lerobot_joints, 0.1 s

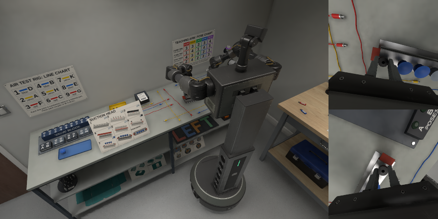R joints 89 8 -128 78 -52 7 -150, 559 -133 90, 0 0 -100, -75 -67 0, 25. L joints 78 11 -103 69 -71 -6 148, 566 123 86, 0 1 -100, -2 -100 -1, 26. Torso joints 891. Base. Camera -737 683 1248, 70 -17 -69, -30 -95 -7
{"right_j1.pos": 89.4, "right_j2.pos": 8.2, "right_j3.pos": -128.4, "right_j4.pos": 77.8, "right_j5.pos": -52.1, "right_j6.pos": 6.8, "right_j7.pos": -149.6, "right_grip.pos": 23, "left_j1.pos": 77.8, "left_j2.pos": 10.5, "left_j3.pos": -103.5, "left_j4.pos": 68.6, "left_j5.pos": -71.3, "left_j6.pos": -6.0, "left_j7.pos": 147.6, "left_grip.pos": 24, "t1.pos": 890.7, "forward.pos": 0.0, "left.pos": 0.0, "turn_left.pos": 0.0}

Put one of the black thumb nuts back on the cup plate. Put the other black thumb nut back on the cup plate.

{"right_j1.pos": 89.4, "right_j2.pos": 8.2, "right_j3.pos": -128.4, "right_j4.pos": 77.7, "right_j5.pos": -52.0, "right_j6.pos": 6.8, "right_j7.pos": -149.7, "right_grip.pos": 20, "left_j1.pos": 77.2, "left_j2.pos": 10.3, "left_j3.pos": -103.7, "left_j4.pos": 67.8, "left_j5.pos": -70.6, "left_j6.pos": -6.1, "left_j7.pos": 147.1, "left_grip.pos": 20, "t1.pos": 890.5, "forward.pos": 0.0, "left.pos": 0.0, "turn_left.pos": 0.0}
